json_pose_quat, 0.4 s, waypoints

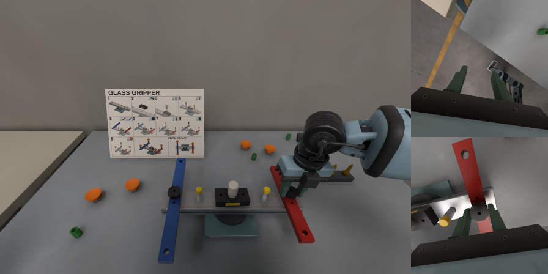R 467 -242 126, 0 0 -100, -1 -100 0, 36. L 220 512 168, 0 0 -100, 35 -93 0, 51. Base. Camera 186 0 536, 79 0 -61, 0 -100 0
{"right": {"position": [0.467, -0.242, 0.126], "rotation": [0.001, -1.000, 0.005, 0.000], "gripper": 0.036}, "left": {"position": [0.220, 0.512, 0.168], "rotation": [0.002, 0.984, 0.180, -0.002], "gripper": 0.051}, "base": [0.000, 0.000, 0.000]}

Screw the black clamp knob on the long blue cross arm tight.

{"right": {"rotation": [0.002, -1.000, 0.005, 0.000], "gripper": 0.000}, "left": {"position": [0.235, 0.486, 0.168], "rotation": [0.002, 0.986, 0.167, -0.002], "gripper": 0.055}}
